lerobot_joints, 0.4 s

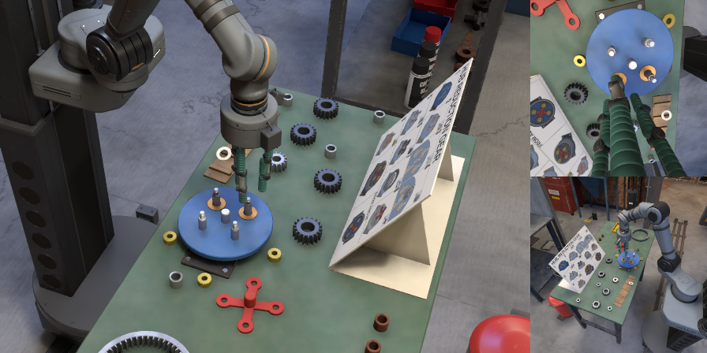R joints 37 -15 21 105 -17 63 22, 508 -219 124, 1 0 -100, -87 -50 -1, 38. Torso joints 753. Base. Camera 854 -1175 1135, -22 68 -70, 94 34 3
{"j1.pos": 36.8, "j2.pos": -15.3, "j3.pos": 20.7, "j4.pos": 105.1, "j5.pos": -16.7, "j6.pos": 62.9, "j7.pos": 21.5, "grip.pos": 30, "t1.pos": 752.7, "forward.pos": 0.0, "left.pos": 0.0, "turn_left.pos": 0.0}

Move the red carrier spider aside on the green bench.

{"j1.pos": 35.2, "j2.pos": -4.6, "j3.pos": 34.0, "j4.pos": 86.7, "j5.pos": -19.0, "j6.pos": 69.5, "j7.pos": 52.5, "grip.pos": 26, "t1.pos": 752.8, "forward.pos": 0.0, "left.pos": -0.2, "turn_left.pos": 0.0}
